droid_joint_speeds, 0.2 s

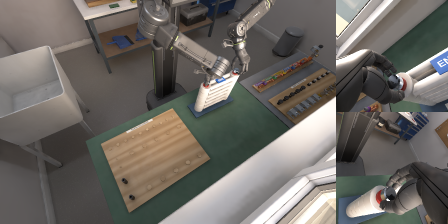R joints 81 27 -108 68 129 -73 -106, 496 -108 1042, 0 -1 -100, -70 71 -1, 29, tips 13 18 105, 20 58 106, 6 60 105, -9 36 47, -18 35 43. L joints 75 34 -105 109 31 -73 98, 505 91 1034, -1 -1 -100, -99 -11 1, 37, tips 13 -15 104, 20 -63 105, 5 -65 105, -8 -34 55, -18 -33 50. Torso joints 927. Base. Camera 885 -583 1642, -46 29 -84, 51 86 2

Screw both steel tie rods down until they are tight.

[0.00, -0.01, -0.02, 0.01, 0.01, 0.02, 0.00, 0.63, 0.000, 0.000, 0.000, 0.000, 0.008, 0.000, 0.000, 0.000, 0.000, 0.001, -0.016, 0.017, -0.002, -0.005, 0.014, 0.00, 0.00, 0.00, 0.00, 0.00, 0.00, 0.00, 0.55, 0.000, 0.000, 0.000, 0.000, 0.000, 0.000, 0.000, 0.000, 0.000, 0.000, 0.000, 0.000, 0.000, 0.000, 0.000, 0.000, 0.000, 0.000, 0.00]
